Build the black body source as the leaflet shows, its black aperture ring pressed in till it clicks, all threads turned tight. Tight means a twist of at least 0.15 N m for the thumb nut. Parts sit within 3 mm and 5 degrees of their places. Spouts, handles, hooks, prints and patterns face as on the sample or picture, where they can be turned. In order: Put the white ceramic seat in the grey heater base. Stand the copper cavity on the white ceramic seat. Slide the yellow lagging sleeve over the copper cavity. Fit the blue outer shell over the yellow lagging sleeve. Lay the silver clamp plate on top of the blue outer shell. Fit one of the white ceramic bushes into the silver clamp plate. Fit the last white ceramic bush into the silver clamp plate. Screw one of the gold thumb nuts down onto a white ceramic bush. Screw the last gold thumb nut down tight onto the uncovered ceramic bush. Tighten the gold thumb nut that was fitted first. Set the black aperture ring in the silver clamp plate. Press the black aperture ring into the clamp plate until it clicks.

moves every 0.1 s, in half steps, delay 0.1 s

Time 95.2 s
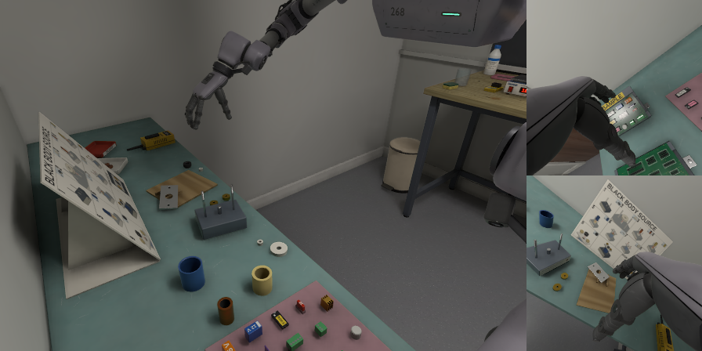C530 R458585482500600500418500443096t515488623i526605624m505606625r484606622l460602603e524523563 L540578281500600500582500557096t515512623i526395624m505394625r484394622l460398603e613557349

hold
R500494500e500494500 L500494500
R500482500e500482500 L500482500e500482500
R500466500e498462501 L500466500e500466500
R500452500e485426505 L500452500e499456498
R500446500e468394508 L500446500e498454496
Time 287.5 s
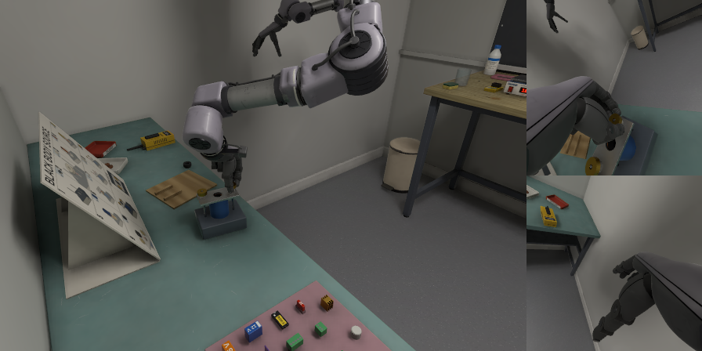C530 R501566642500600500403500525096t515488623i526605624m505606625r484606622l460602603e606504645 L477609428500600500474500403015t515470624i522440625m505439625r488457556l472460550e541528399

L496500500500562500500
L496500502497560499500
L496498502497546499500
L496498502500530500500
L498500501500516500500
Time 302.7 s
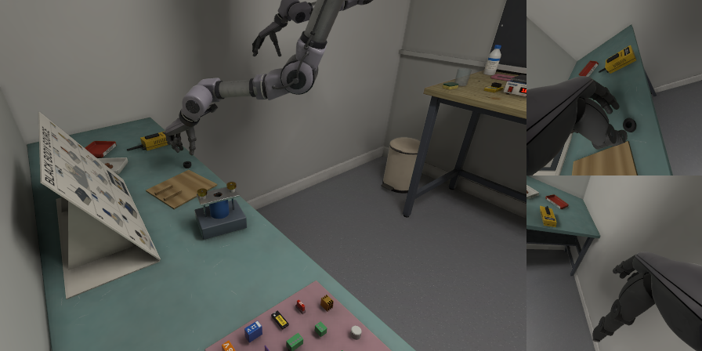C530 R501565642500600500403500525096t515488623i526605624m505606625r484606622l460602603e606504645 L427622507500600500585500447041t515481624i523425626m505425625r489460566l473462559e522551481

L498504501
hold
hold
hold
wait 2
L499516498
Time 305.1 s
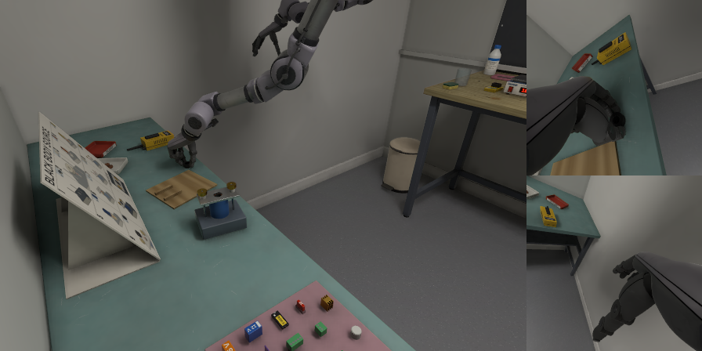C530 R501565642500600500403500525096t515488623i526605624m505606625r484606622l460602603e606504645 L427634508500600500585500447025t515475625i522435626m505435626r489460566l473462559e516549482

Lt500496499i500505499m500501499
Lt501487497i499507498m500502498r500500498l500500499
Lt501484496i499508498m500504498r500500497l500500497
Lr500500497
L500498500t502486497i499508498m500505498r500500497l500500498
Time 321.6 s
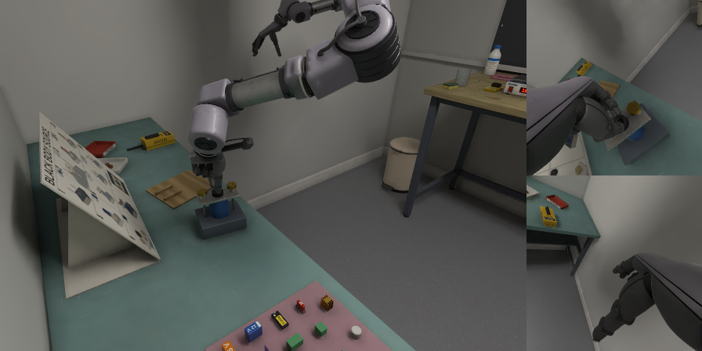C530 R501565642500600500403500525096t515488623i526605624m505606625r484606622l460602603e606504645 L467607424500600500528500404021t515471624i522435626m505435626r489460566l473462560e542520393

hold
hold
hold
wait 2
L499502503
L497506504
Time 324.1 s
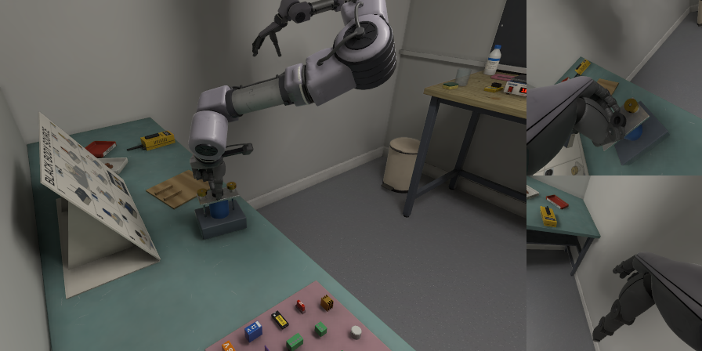C530 R501566642500600500403500525096t515488623i526605624m505606625r484606622l460602603e606504645 L467610424501600500528500404025t514474624i522434625m505434624r489460562l473462556e542524395

hold
Li500503500r500499497l500499498
Ll500499498
Lr500499498l500499498
Lt501494499
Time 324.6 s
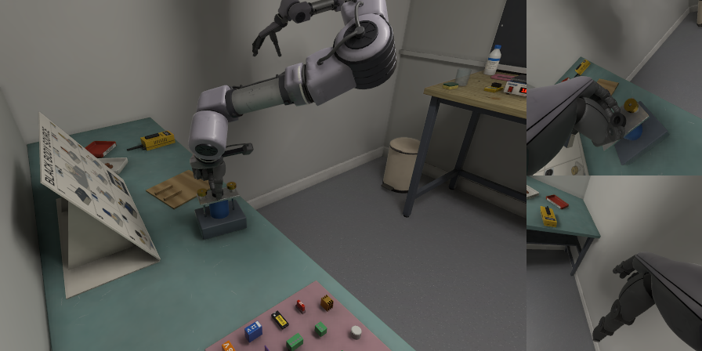C530 R501565642500600500403500525096t515488623i526605624m505606625r484606622l460602603e606504645 L467610424501600500528500404024t514474624i522435625m505435624r488459557l473461553e542524395

Lt500498500i500501500m500501500r500500501l500500501
Lt500501500i500499500m500499500
hold
Li500498500m500498500
Lt500500499i500498500m500498500
Lt500502500i500496500m500496500
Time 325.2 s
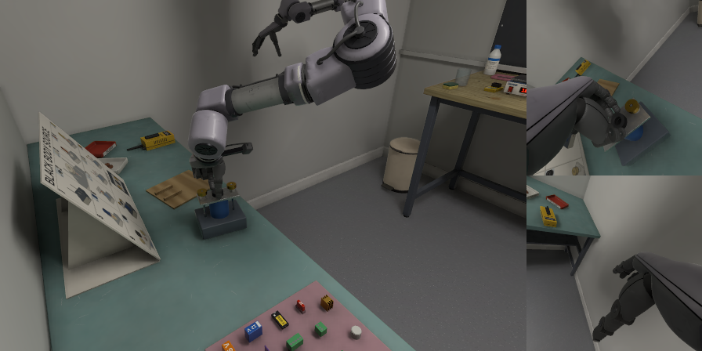C530 R501565642500600500403500525096t515488623i526605624m505606625r484606622l460602603e606504645 L467610424500600500528500404028t514477624i522433625m505433624r488459558l473461553e542524395

Lt500506500i501492500m500493500r500501502l500501502
Lt501509500i501490500m500491501r500501505l500501504
Lt501506500m500493501r500501506l500501504
Lr500500505l500500504
Lr500500503
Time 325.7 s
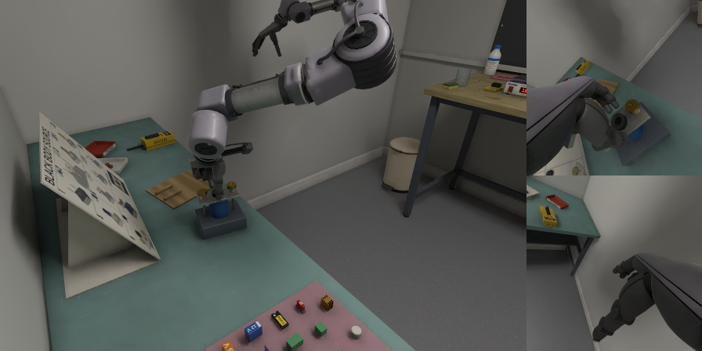C530 R501565642500600500403500525096t515488623i526605624m505606625r484606622l460602603e606504645 L467610424500600500528500404047t515485624i523423625m505423625r489460564l473462557e542524395

L500498500m500499500
L500482500
L501462502
L496446511
L496440524
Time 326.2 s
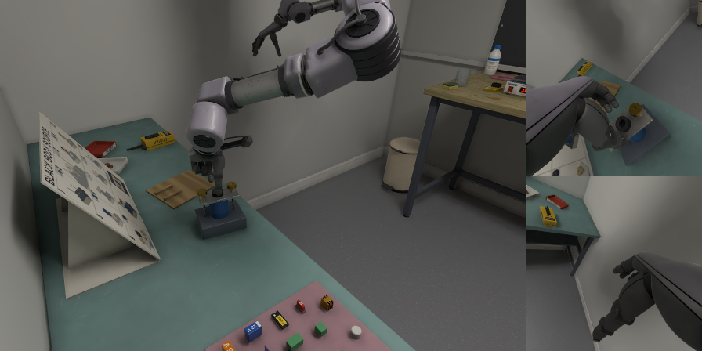C530 R501565642500600500403500525096t515488623i526605624m505606625r484606622l460602603e606504645 L467603425500600500528500404048t515485624i523422625m505422625r489460566l473462559e541517390

L494446543
L491458553
L491472546
L493482532
L496492515
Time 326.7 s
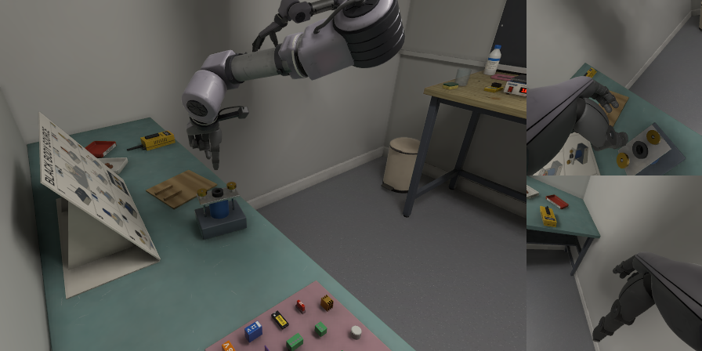C530 R501565642500600500403500525096t515488623i526605624m505606625r484606622l460602603e606504645 L465592436500600500528500404048t515485624i523422625m505422625r489460566l473462559e540514389

L499498507
hold
L500500500
hold
hold
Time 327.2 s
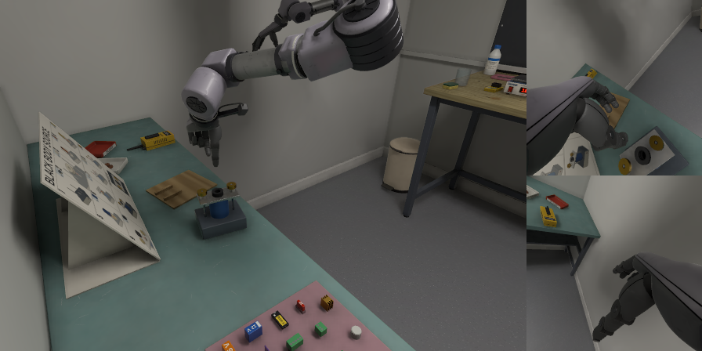C530 R501565642500600500403500525096t515488623i526605624m505606625r484606622l460602603e606504645 L465592437500600500528500404048t515485624i523422625m505422625r489460566l473462559e540515389

hold
hold
hold
hold
hold
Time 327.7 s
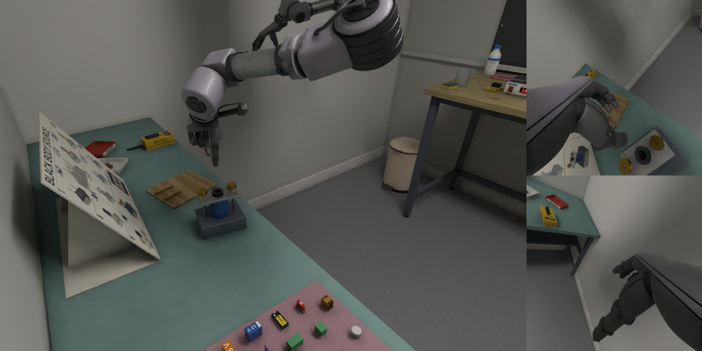C530 R501565642500600500403500525096t515488623i526605624m505606625r484606622l460602603e606504645 L465592437500600500528500404048t515485624i523422625m505422625r489460566l473462559e540515389

done
